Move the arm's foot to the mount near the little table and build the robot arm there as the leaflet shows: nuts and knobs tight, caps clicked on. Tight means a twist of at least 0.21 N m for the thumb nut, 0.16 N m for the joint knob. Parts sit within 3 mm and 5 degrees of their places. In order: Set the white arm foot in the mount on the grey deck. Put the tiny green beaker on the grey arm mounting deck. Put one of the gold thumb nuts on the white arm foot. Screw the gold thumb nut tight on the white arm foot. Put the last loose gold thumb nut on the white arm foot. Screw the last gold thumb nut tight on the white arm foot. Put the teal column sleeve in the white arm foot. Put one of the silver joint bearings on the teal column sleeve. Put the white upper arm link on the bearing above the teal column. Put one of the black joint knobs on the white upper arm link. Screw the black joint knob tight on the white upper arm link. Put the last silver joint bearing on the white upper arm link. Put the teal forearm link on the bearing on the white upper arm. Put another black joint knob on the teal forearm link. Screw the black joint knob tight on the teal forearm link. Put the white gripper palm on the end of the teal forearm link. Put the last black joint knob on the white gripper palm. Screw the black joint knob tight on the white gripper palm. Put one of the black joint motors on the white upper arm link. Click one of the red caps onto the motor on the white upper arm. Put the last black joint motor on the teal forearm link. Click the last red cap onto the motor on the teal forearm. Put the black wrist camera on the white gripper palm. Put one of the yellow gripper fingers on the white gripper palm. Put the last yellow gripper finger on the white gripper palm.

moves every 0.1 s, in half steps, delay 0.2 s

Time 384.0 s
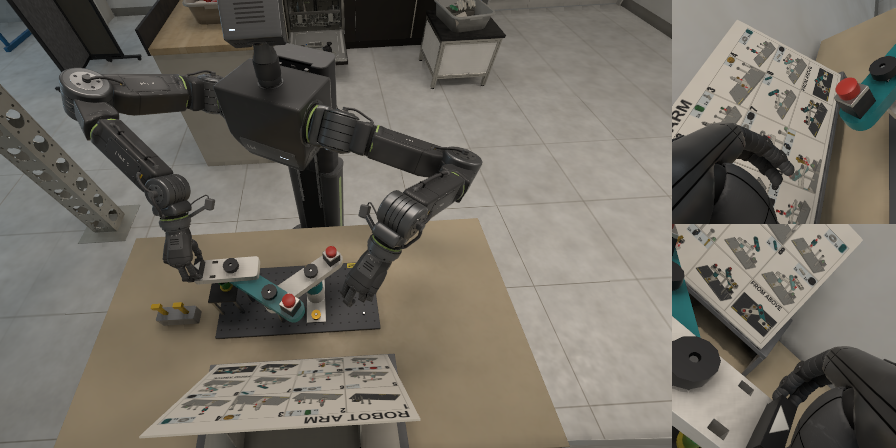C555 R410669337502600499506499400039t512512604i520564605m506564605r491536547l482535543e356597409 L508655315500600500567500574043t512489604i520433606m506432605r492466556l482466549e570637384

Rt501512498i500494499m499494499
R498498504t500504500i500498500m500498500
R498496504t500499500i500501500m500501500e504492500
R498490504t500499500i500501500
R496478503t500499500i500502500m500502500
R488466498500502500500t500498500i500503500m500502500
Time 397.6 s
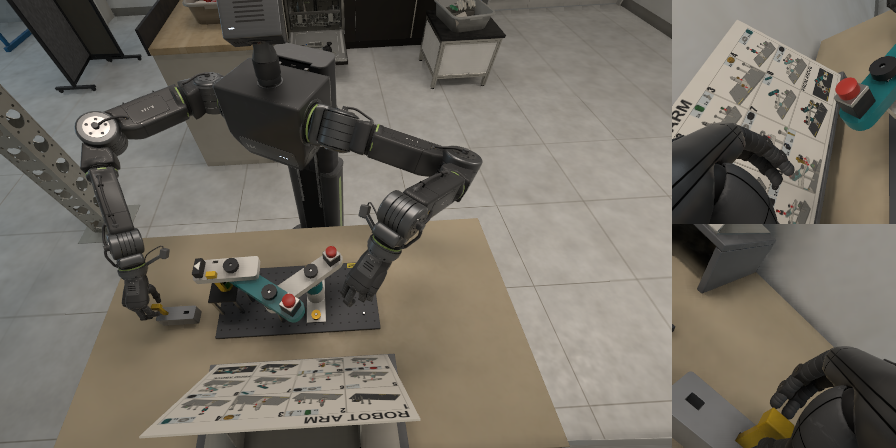C555 R370704325501600500506500400024t512521605i520557605m505558605r492533555l482533550e346624411 L508655315500600500567500574043t512489604i520433606m506432605r492466556l482466549e570636384

Rt500505500i500495500m500495500
Rt500504500i500495500m500495500
Rt500505500i500495500m500495500
Rt500502499i500499499m500499499
Rt501507498i500498499m500498498r500500499
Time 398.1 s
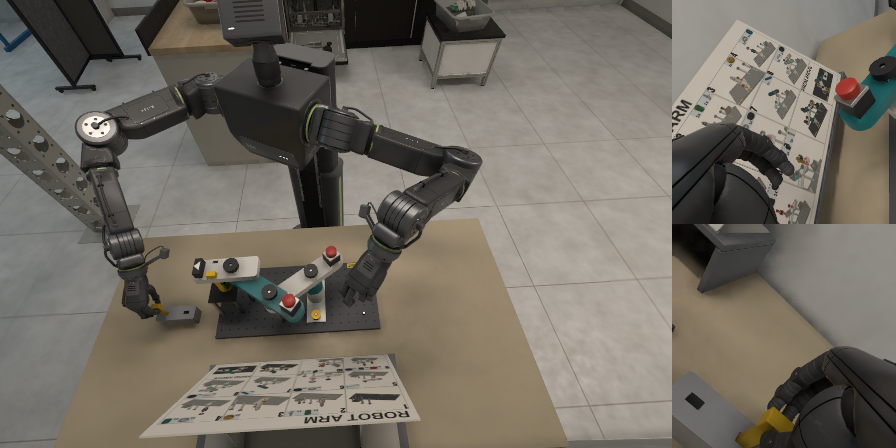C555 R370704325501600500506500400012t513527605i520551605m505551606r492533555l482533550e346624411 L508655315500600500567500574043t512489604i520433606m506432605r492466556l482466549e570636384

Rt501512496i499497498m500496497r500500498l500500498
Rt501513496i499495499m500494498r500500497
Ri499494498
Rr500500498l501500498
Rm499494497r500500498
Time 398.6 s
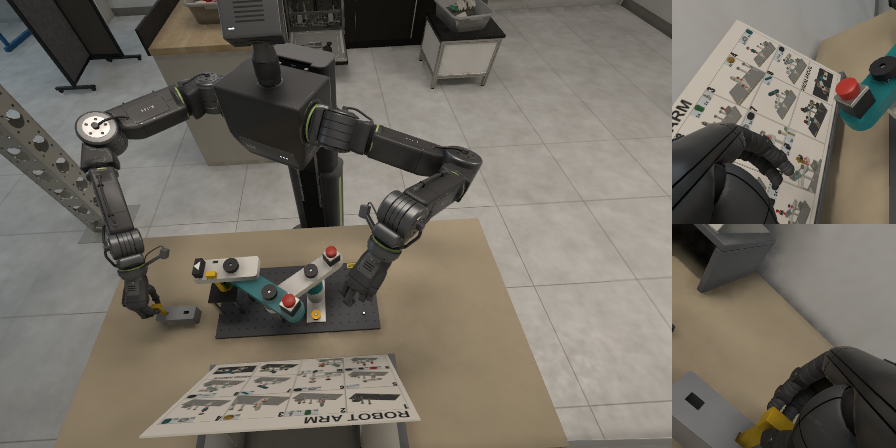C555 R370704325501600500506500400010t513528604i520551605m505551605r492533553l482533548e346624411 L508655315500600500567500574043t512489604i520433606m506432605r492466556l482466549e570636384

R498490504r500500498l501500498
R498472504
R499446502r500500498l500500498e499464506
R501424503
R503404504
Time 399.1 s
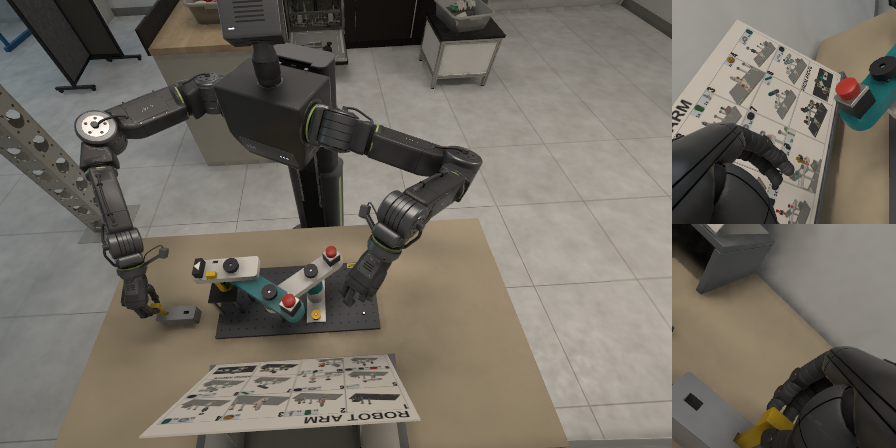C555 R369702325501600500506500400010t513528604i520550605m505550605r492533551l483533546e346624412 L508655315500600500567500574043t512489604i520433606m506432605r492466556l482466549e570636384

R506388506r499501499l500501499
R513378509
R525374513e503434520
R541376517
R554380522m500495498r500501499l500501499
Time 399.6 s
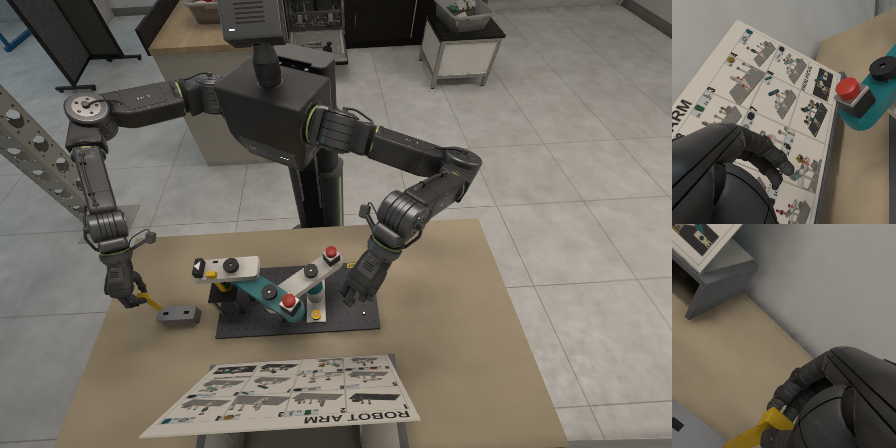C555 R370682325500600500506500400010t513528604i520550605m505550605r492534549l482534544e344613415 L508655315500600500567500574043t512489604i520433606m506432605r492466556l482466549e570637384

R567386527
R574394530e524434510
R584402533e528436506
R590408534
R598418536r500501499
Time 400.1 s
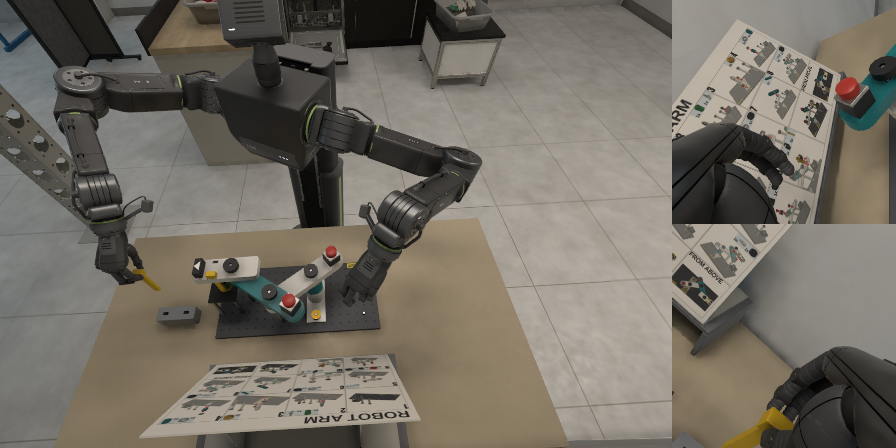C555 R382658330500600500506499400010t513528604i520550605m505550605r492535548l482535543e347599419 L508655315500600500567500574043t512489604i520433606m506432605r492466556l482466549e570637384

R604426539
R607442541
R609460542e550452488
R597490538
R576520531
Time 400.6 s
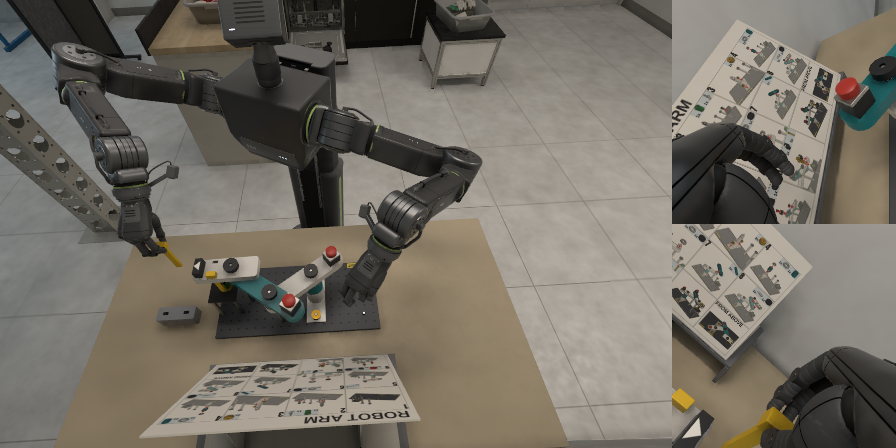C555 R402641337500600500506500400010t513528604i520550605m505550605r492536547l482535543e354587420 L508655315500600500567500574043t512489604i520433606m506432605r492466556l482466549e570637384

R550540522
R525548513
R510540507
R502524505
R500510504
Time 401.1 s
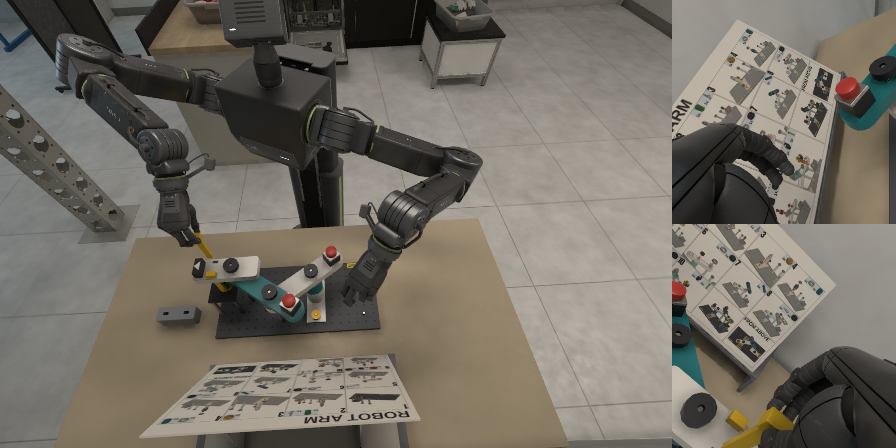C555 R418644343500600500506500400010t513528604i520550605m505550605r492536547l482535543e361583416 L508655315500600500567500574043t512489604i520433606m506432605r492466556l482466549e570637384

hold
hold
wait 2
R499502502
R499504502
R499508502
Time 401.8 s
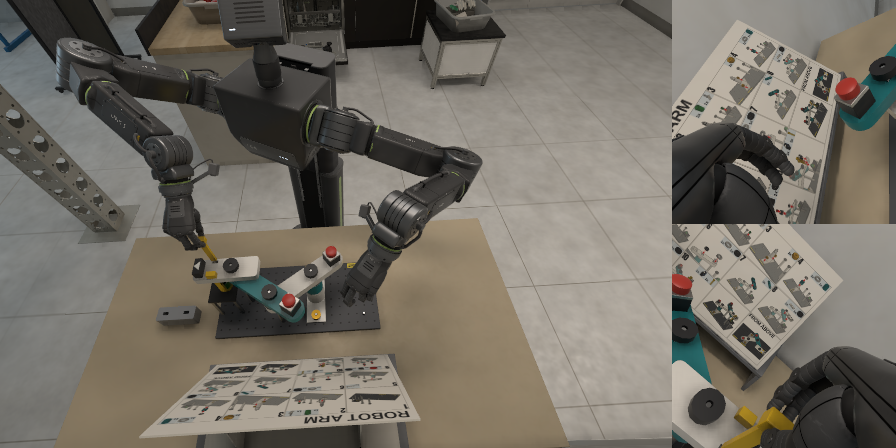C555 R418647343501600500506500400010t513528604i520550605m505550605r492536547l482535543e361584415 L508655315500600500567500574043t512489604i520433606m506432605r492466556l482466549e570637384

R497508501
R499508502
R498508504
R498508504
R498508504e506498497
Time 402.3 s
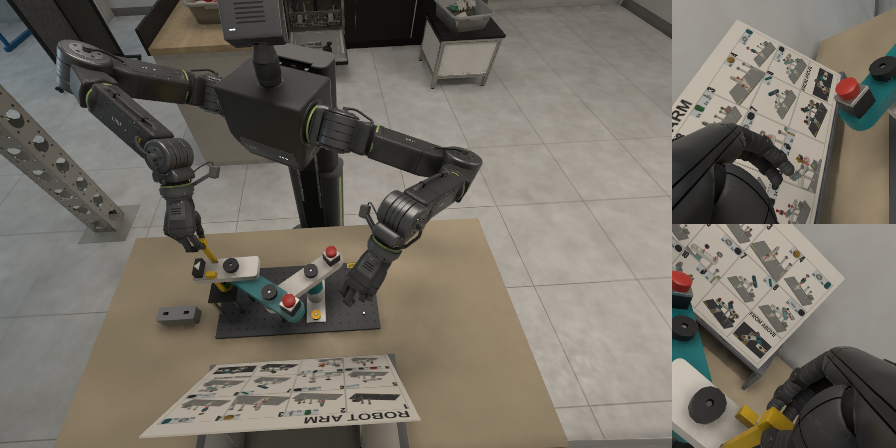C555 R418649342501600500506500400010t513528604i520550605m505550605r492536547l482535543e361585414 L508655315500600500567500574043t512489604i520433606m506432605r492466556l482466549e570637384

R499508502
R499508502
R498506504
hold
hold
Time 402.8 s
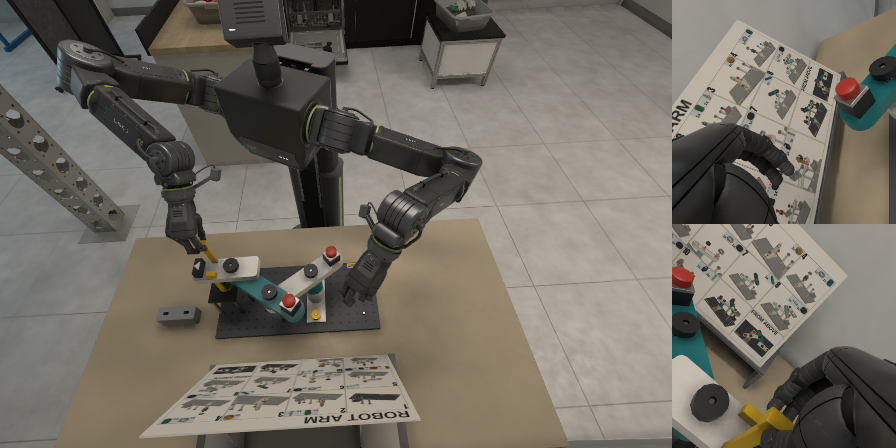C555 R418651342501600500506500400010t513528604i520550605m505550605r492536547l482535543e361584414 L508655315500600500567500574043t512489604i520433606m506432605r492466556l482466549e570637384

hold
R500516504498502499500
R497536505497502496500
R499558506496502495500
R500568504
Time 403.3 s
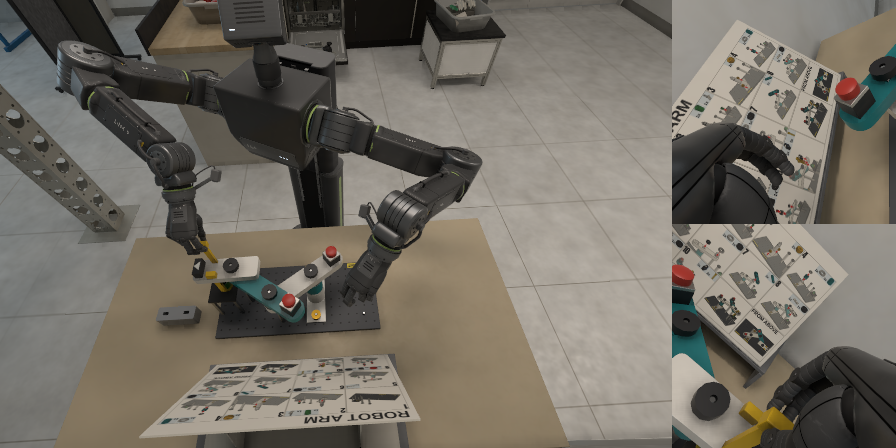C555 R418652343501600500506500400010t513528604i520550605m505550605r492536547l482535543e361585414 L508655315500600500567500574043t512489604i520433606m506432605r492466556l482466549e570637384

R500570504
R501566503e502532474
R501554503
R503540504
R500524504
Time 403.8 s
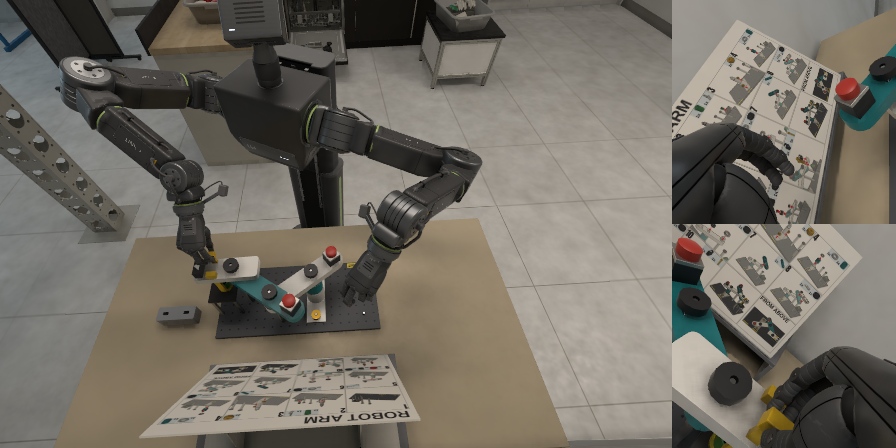C555 R418666343503600498505498400010t513528604i520550605m505550605r492536547l482535543e360592409 L508655315500600500567500574043t512489604i520433606m506432605r492466556l482466549e570637384

hold
hold
hold
Rt500509497i499496499m500497499
R499498502t500503499i500499500m500499500
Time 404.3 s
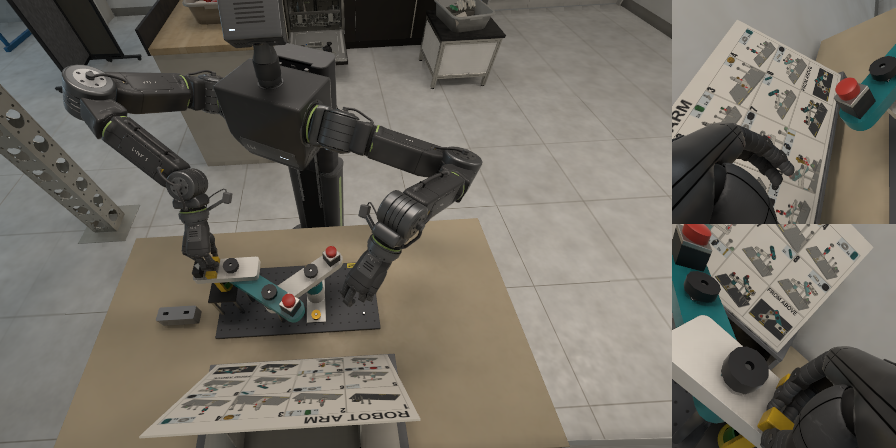C555 R418671343503600498505498400010t513528604i520550605m505550605r492536547l482535543e360594407 L508655315500600500567500574043t512489604i520433606m506432605r492466556l482466549e570637384

R501496503t500499500i500501500m500501500
R499492502t500499500i500501500m500501500
R497478501t500498500i500502500m500502500
R491462500t500498500i500503500m500502500
R468452492500502500500t500495500i500505500m500505500r500499501l500500501
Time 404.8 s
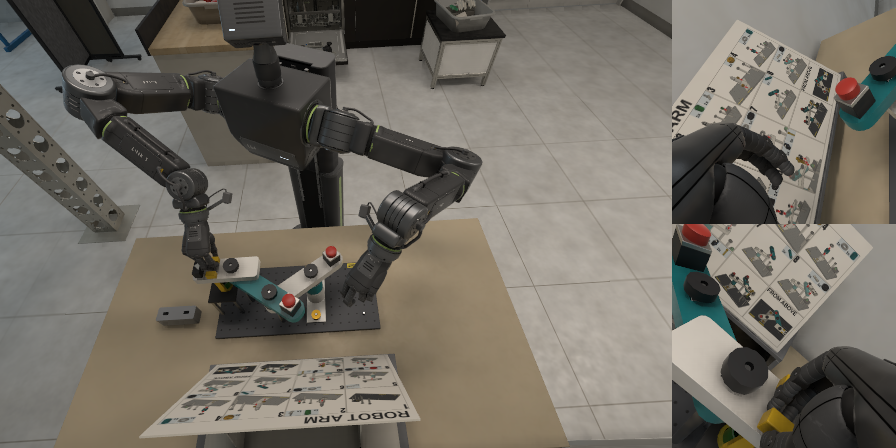C555 R418671343503600498505498400013t512526605i520552605m505552605r492536547l482535543e360594407 L508655315500600500567500574043t512489604i520433606m506432605r492466556l482466549e570637384

R443450483r500498503l500499503
R414454475500504500500r500499505e470488539
R393458468500504500500l500498504e465496540
R377466467500506500500i500501500m500501500r500500502l500500503e462506541
R370472467500506500500r500500502
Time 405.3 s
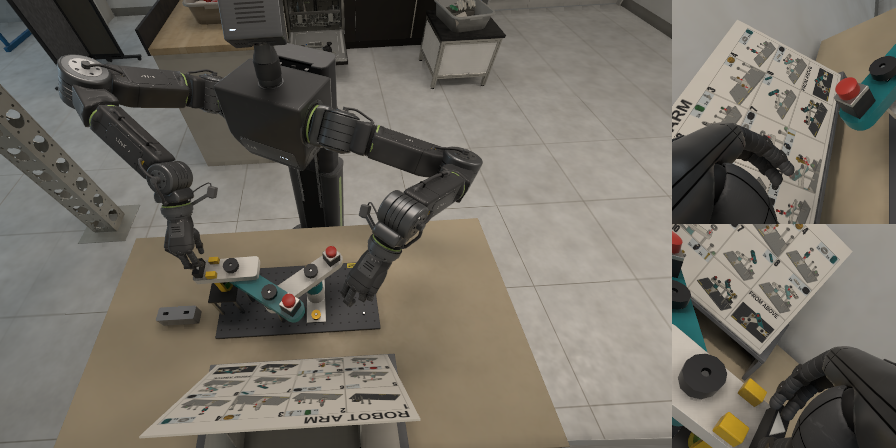C555 R410662340503600498504498400023t512522605i520557605m505557606r492534550l482534545e356591413 L508655315499600500567500574043t512489604i520433606m506432605r492466556l482466549e570637384

R366476474499506502500l500500501
R364480482501506503500r500500502l500500501
R362484490501506503500r500500502e462524537
R362486499501508503500e465524536
R363488511499508502500r500500502l501499501e464526542
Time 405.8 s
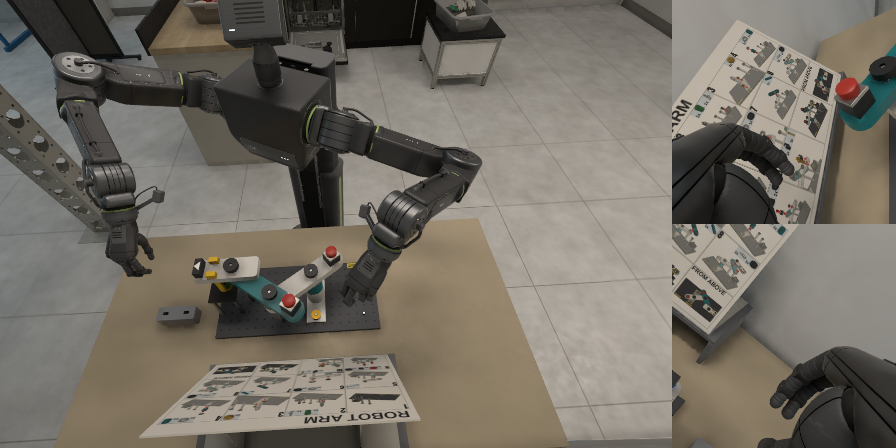C555 R383656333502600499500499400024t512521605i520558605m505558606r492534553l481533549e348594422 L508655315500600500567500574043t512489604i520433606m506432605r492466556l482466549e570637384

R365490523499508502500r500500501e464528547
R368492539500508500500e464526555
R373492555502508501500e466522564
R384494574501510503500e466522577
R394496589501510503500e468522585
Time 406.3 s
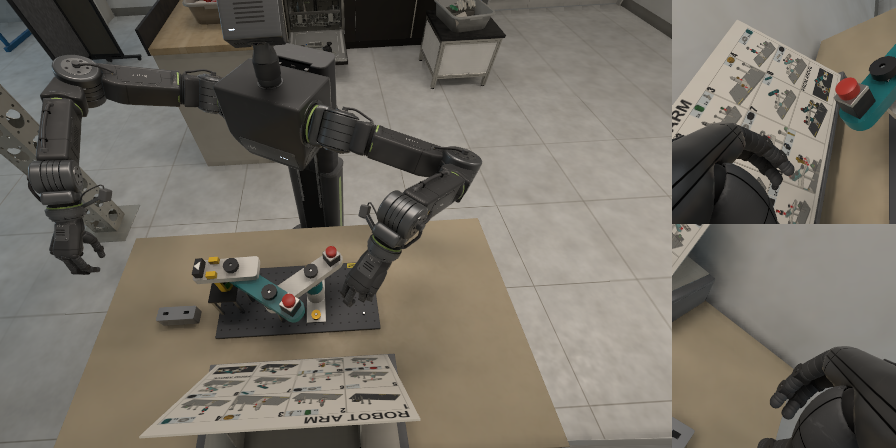C555 R355654334502600499494499400024t512521605i520558605m505558606r492534555l482533550e340600431 L508655315499600500567500574043t512489604i520433606m506432605r492466556l482466549e570637384

R409498603e471524598
R421500614502508501500
R435502622502508501500e477546615
R448502628502508501500
R459502632502508501500
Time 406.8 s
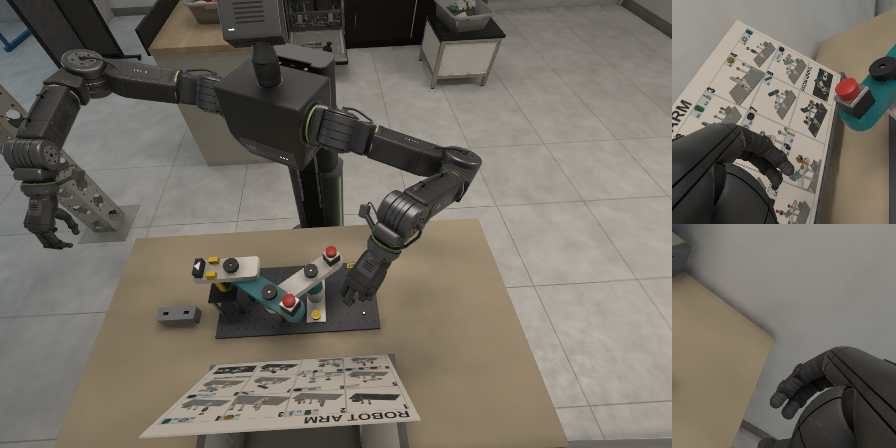C555 R332653352501600499488499401024t512521605i520558605m505558606r492534555l482533550e332605451 L508655315499600500567500574043t512489604i520433606m506432605r492466556l482466549e570637384

R469502635
R477502637503506499500
R485502639503506499500
R491502636
R495504629502504501500
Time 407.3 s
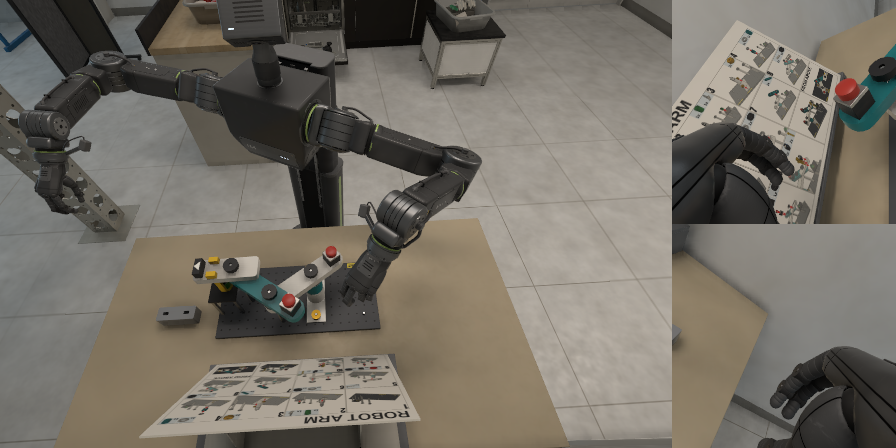C555 R323654380500600499483499401024t512521605i520558605m505558606r492534555l482533550e331618478 L508655315500600500567500574043t512489604i520433606m506432605r492466556l482466549e570637384

R501504614502504501500
R501502596
R502500564503502499500
hold
hold
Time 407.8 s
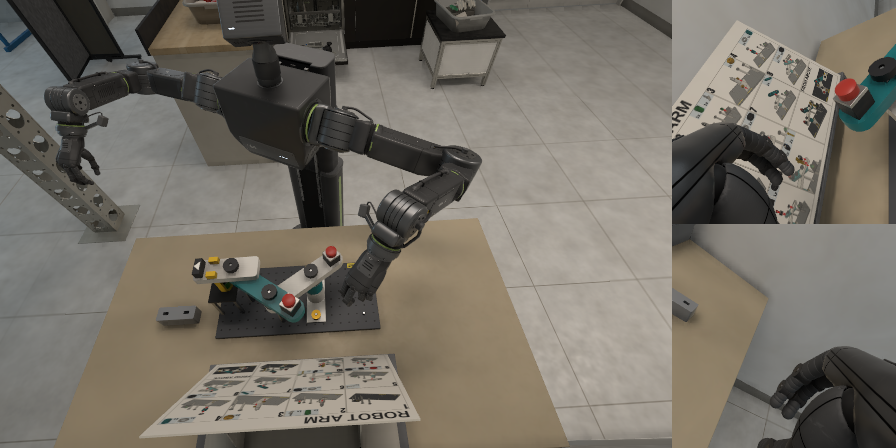C555 R321655405499600499480499402024t512521605i520558605m505558606r492534555l482533550e339634498 L508655315500600500567500574043t512489604i520433606m506432605r492466556l482466549e570636384

hold
hold
hold
hold
hold
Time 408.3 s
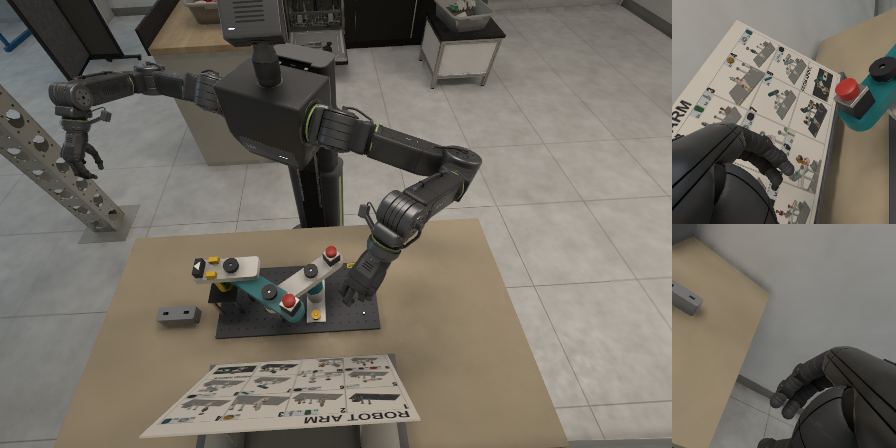C555 R321655409500600500479500402024t512521605i520558605m505558606r492534555l482533550e341637500 L508655315500600500567500574043t512489604i520433606m506432605r492466556l482466549e570636384

hold
hold
hold
hold
hold
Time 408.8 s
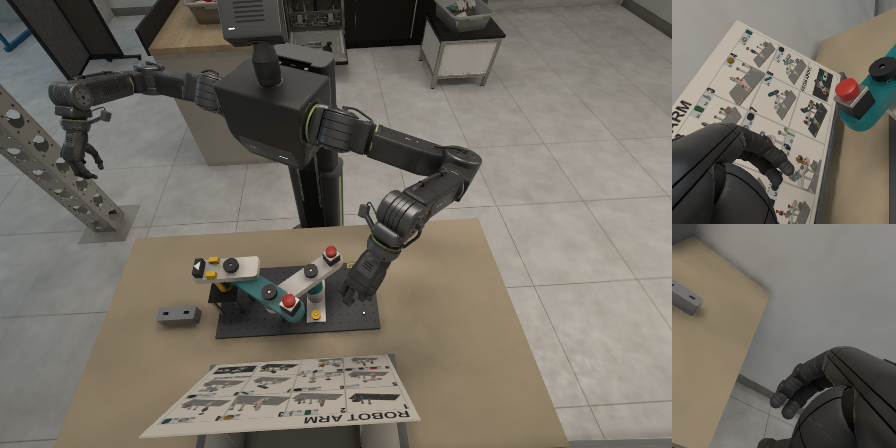C555 R321655409500600500479500402024t512521605i520558605m505558606r492534555l482533550e341636500 L508655315500600500567500574043t512489604i520433606m506432605r492466556l482466549e570636384

hold
hold
hold
hold
hold
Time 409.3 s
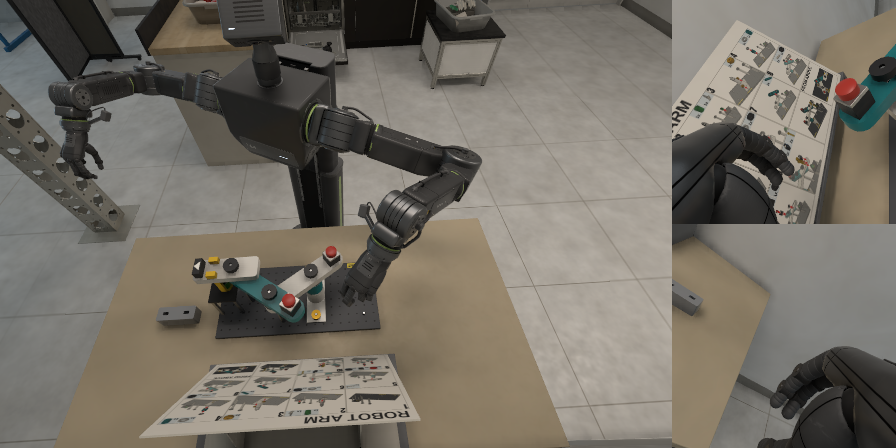C555 R321655409500600500479500402024t512521605i520558605m505558606r492534555l482533550e341636500 L508655315500600500567500574043t512489604i520433606m506432605r492466556l482466549e570636384

done
